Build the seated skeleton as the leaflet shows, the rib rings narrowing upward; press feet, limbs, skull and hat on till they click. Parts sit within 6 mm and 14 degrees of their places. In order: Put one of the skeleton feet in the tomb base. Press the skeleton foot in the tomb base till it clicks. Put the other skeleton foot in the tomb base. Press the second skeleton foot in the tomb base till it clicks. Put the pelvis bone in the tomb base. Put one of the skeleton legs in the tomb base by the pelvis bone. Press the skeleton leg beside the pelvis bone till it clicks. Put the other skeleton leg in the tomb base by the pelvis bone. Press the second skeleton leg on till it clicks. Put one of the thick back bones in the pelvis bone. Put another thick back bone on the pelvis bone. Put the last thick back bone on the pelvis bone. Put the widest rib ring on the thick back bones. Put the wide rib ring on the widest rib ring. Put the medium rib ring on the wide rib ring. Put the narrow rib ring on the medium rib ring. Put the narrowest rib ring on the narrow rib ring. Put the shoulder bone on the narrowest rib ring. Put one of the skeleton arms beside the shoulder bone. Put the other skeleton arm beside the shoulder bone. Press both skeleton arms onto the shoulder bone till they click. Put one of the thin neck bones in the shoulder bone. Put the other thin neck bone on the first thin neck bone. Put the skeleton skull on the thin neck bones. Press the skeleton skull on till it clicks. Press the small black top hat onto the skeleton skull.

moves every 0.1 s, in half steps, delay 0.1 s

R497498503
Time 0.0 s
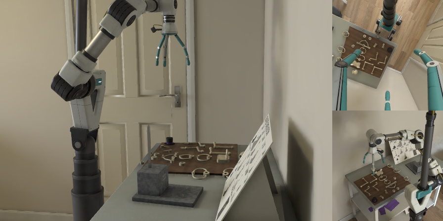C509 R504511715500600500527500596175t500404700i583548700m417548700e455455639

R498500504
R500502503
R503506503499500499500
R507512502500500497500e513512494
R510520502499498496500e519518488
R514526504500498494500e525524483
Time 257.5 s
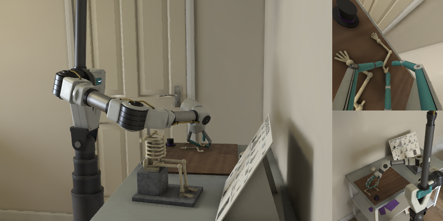C509 R543611701524572565594465504032t500478700i518510699m480513700e468554587

Rt500504499i496497499m506494498
hold
Rt500505499i499499500m505495499
hold
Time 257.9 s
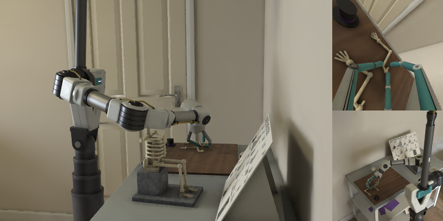C509 R543612701524572565594465504027t500478699i514507698m481512699e468554587

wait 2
R499496501
R499494501
R499490501
R498486504
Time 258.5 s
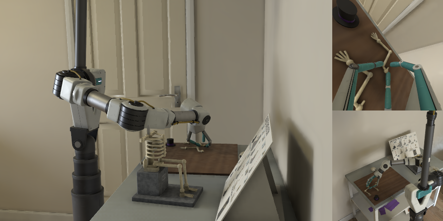C509 R543611701524572565594465504027t500479699i513507698m481513700e468554587

R497480503e503486497
R497464500496500501500
R495446491493502504500t500504499m504493498
R483432469484502506500
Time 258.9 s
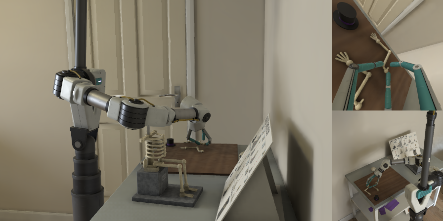C509 R543607701523573565594465505027t500479699i513507698m481513700e469549586

R471428443477502510500
R461432417472502511500
R456442402469504514500
R454448397468506515500
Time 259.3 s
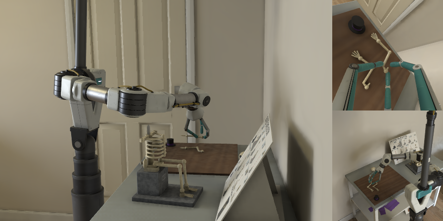C509 R539597692521580556595470507027t500479699i513507698m481512699e468539582

R451450396465506515500e472422466
R451450396465504515500e472420471
R451450396462504515500e475426477
R453452395462504515500e477434483
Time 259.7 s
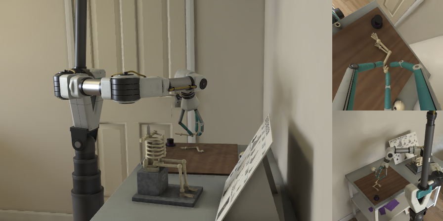C509 R530588670515592536598481509027t500479699i513507698m481512699e462522574

R454454397461506516500e477440486
R454452397461506516500e477440489
R453450398459506514500e478440493
R453452398459506514500e478444493
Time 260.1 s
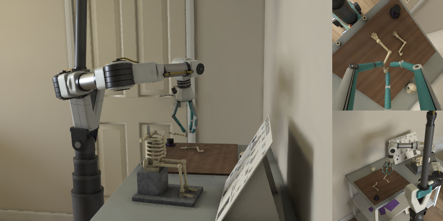C509 R523582652508598517599490509027t500479699i513507698m481512699e459514572

R453454398459506514500e478450496
R453454398459506514500e476454494
R451456396458506513500e476458494
R453456395458506513500e471458491
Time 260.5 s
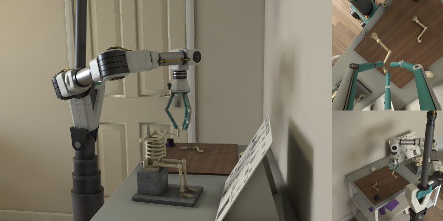C509 R514574632501600493600500507027t500479699i513507698m480512699e454504571

R454456397460506512500e470450497
R453456398460506512500e462430502
R453456398460506512500e456422504
R451456396461506510500e451418508
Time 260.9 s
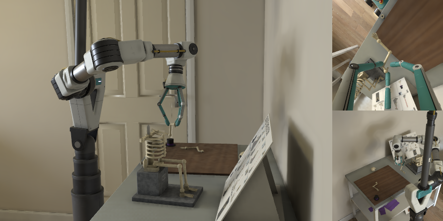C509 R506567612493595470600508502027t500479699i513507698m480512699e449495570

R453456395464506511500e453440501
R453456395464506511500e454458493
R453460395465506509500e457480485
R454470399467504508500e459490480
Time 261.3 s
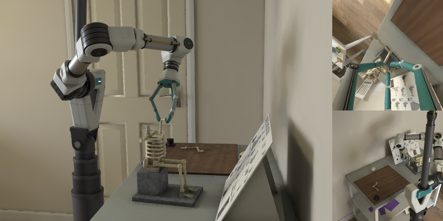C509 R497559592486586450599514496027t500479699i513507698m480512699e440483571

R459486411471504507500e464498481
R470510439478502506500
R485528468486502505500
R495526491
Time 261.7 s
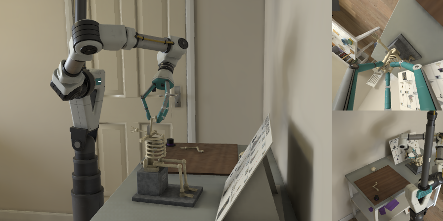C509 R489556574481575436598517491027t500479699i513507698m480512699e434483568

R499516501496500501500
hold
hold
hold
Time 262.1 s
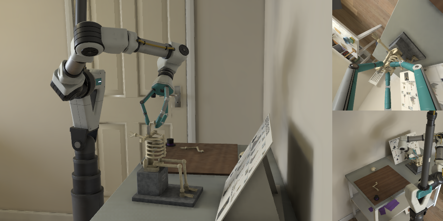C509 R489559573480573434598518490027t500479699i513507698m480512699e435483568

hold
hold
R501504504498500513500
R503512503497500521500
R504518504497500521500
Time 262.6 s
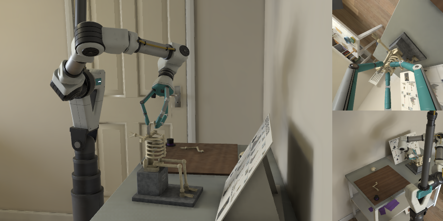C509 R489560573476571434597523490027t500479699i513507698m480512699e438484569

R503516503
R497510503498500504500
R499506501
R498504504
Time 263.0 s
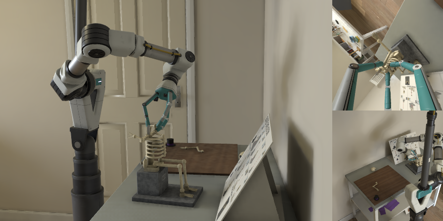C509 R489563573473569433595528490027t500479699i513507698m480512699e441485570

R498502504
R496500504
R496500501
R497504500
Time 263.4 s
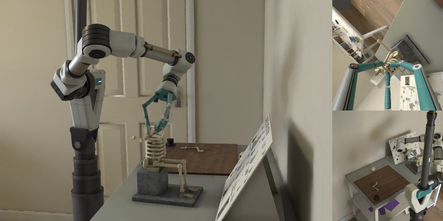C509 R489563573473569433595528490027t500479699i513507698m480512699e442485570

R499506501
R500504503
hold
hold
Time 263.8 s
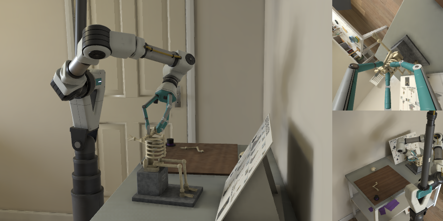C509 R489565573473569433595528490027t500479699i513507698m480512699e442486570

R498498504
hold
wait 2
Rt500502500m503497499
Rt500499500m501500500
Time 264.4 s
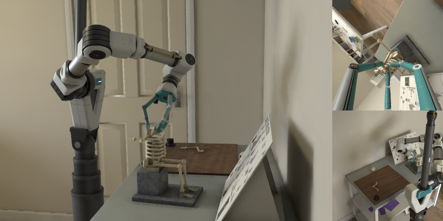C509 R489565573473569433595528490027t500479699i513507698m480512699e442486570

Ri501501500m499501500
Rt500499500i502501500m498501500
Rt500498500i503502500m497501500
Rt500495500i508504501m496502500
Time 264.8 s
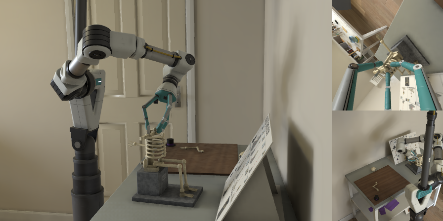C509 R489565573473569433595528490030t500477699i515508698m479513700e442486570

Ri508505501m498501500
Rm499500500
Ri503502501
hold
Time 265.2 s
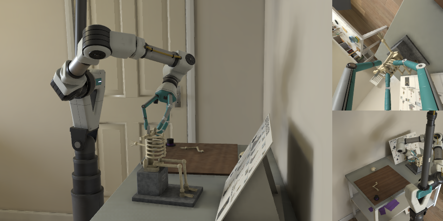C509 R489565573473569433595528490041t500473699i523513699m476514700e442486570

hold
hold
hold
hold
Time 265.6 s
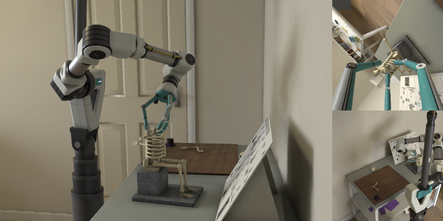C509 R489565573473569433595528490042t500473699i524514700m476514700e442486570

hold
hold
hold
hold
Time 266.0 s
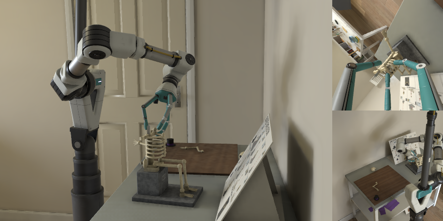C509 R489565573473569433595528490042t500473699i524514700m476514700e442486570

hold
hold
R506480522
R514462541501500499500e517470531
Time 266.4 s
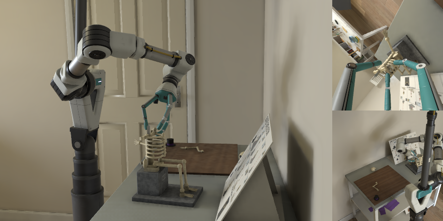C509 R489565573473569433595528490042t500473699i524514700m476514700e442486570

R528450571510500496500e517456541
R538454592523498493500e517464538
R546482603533496489500e518488524
R550514605540496488500e522512510
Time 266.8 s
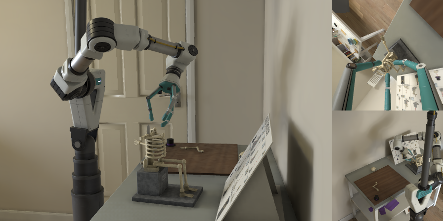C509 R494558585475575439596526493042t500473699i524514700m476514700e445480576

R552538604543496486500
R550546602545496484500
R548546599545496484500
R546544598545494484500
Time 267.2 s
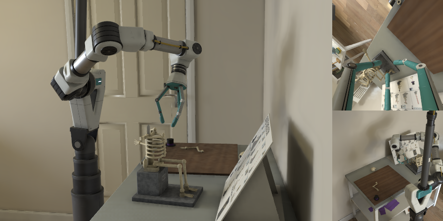C509 R504565604483590459598519501042t500473699i524514700m476514700e449483578

R545544596545494484500
R545544594545494484500
R544544592545496484500
R544546589545494482500
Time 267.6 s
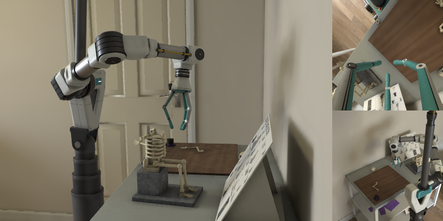C509 R513574622492598484599509508042t500473699i524514700m476514700e452491576

R544546592545494482500
R544548592544494480500
R545548594544496483500
R548550596544496480500e513572488
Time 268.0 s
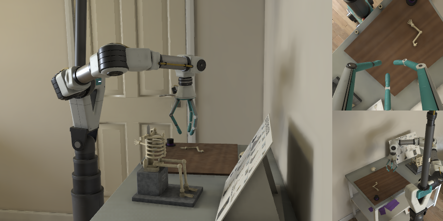C509 R523584642504599513599495512042t500473699i524514700m476514700e455504572

R549552601544494480500e515574492
R549556604544494480500e514578495
R546560598539496481500
R541564589535496482500
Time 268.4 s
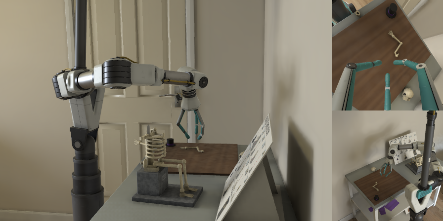C509 R531592659512593535598482513042t500473699i524514700m476514700e458513572

R530560570528498486500
R520548549519498491500
R508530527
R503514513504500496500
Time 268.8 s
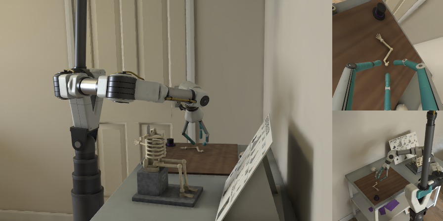C509 R537601671517585549596474511042t500473699i524514700m476514700e461526573

R500504506
hold
hold
hold
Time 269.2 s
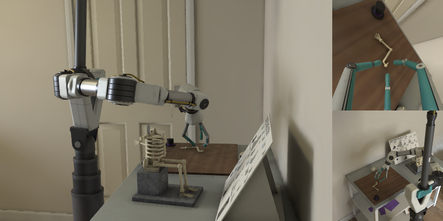C509 R537602672519584550596473510042t500473699i524514700m476514700e461528573

hold
R501512510
R503526519
R506538524
R507538526
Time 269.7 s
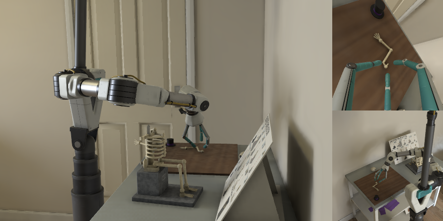C509 R537605673519584550596473510042t500473699i524514700m476514700e462529574

R507534523
R504528520
R503518513
R501508507
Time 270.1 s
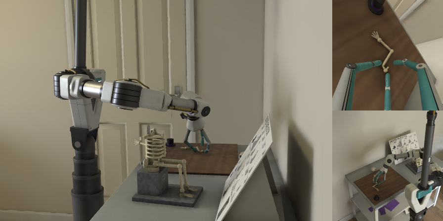C509 R539611677519584550596473510042t500473699i524514700m476514700e464533577

hold
hold
Rt500504501i496498500m504497500
Rt500509501
Rt500504500i496497500m504497500
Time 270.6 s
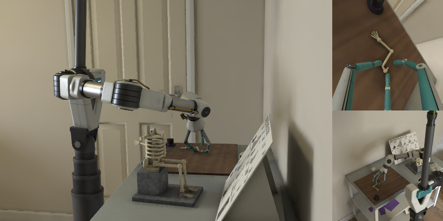C509 R539612677519584550596473510040t500474699i523513700m477514700e465533578

Rt500499500i496497500m500499500
Rt500502500i499500500m501499500
Rt500506499i495498498m505496498
hold
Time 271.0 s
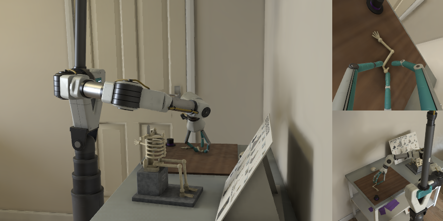C509 R539612677519584550596473510031t500478699i518510700m479513700e465534578

Rt500506499m506495498
Rt500505499i499499500
hold
Rt500504499m504493498
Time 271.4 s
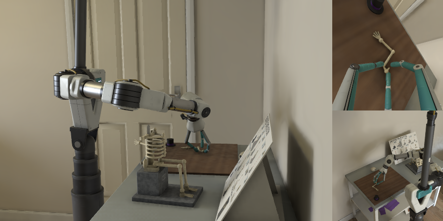C509 R539612677519584550596473510027t500481699i514508698m480514699e465534578

hold
hold
R499498501
R499496501
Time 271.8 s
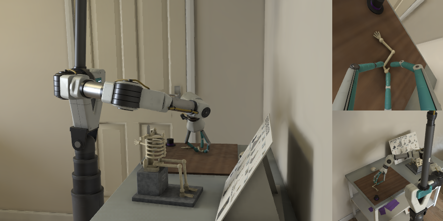C509 R539612677519584550596473510027t500481699i514508698m480514699e465534578

R499492501
R498488504
R498484504
R497472503501504501500
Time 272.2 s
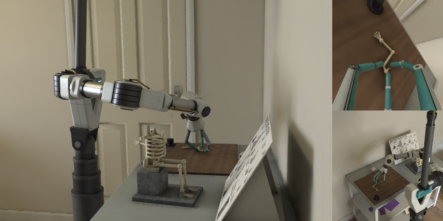C509 R539611677519584550596473510027t500480700i514508698m480513699e465533577

R496454498502510506500e495474491
R490436480506522510500e479464476
R476426452510534518500e453460453
R465426421514546525500e428466433
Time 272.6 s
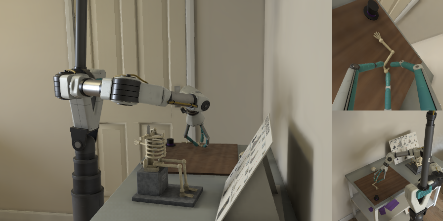C509 R538603675519584550597476502027t500480700i514508698m480513699e464529576

R455434401517552528500e411472424
R450442389518556532500
R450446386519558534500
R449444388520558535500
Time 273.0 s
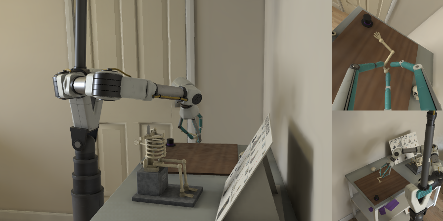C509 R531592658522582552595494470027t500480700i514508698m480513699e450523564

R449446388522560537500
R449446388522562537500e391490449
R449446388523564538500e388492455
R449446388524564540500e393490464
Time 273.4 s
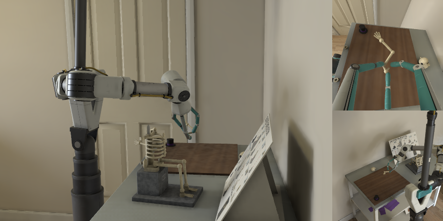C509 R523583638524580555576519438027t500480700i514508698m480513699e431521553

R449446388526564541500
R450446386526564541500
R450446389526564541500
R450446389527564543500
